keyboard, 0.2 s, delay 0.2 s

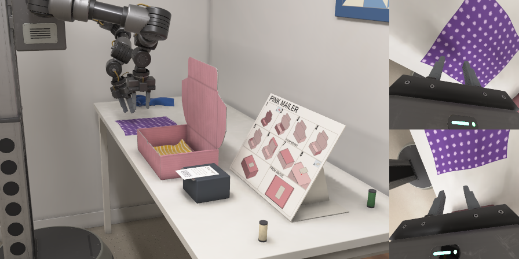R -220 496 1974, -4 99 11, 94 0 33, 44. L -300 567 2181, 27 96 10, 70 -12 -71, 44. Base. Camera 1412, 0 29 96, 100 -1 0

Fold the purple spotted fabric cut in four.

R> d4 f7 w5 k1 L> d5 r1 w6 k2 q6 j1
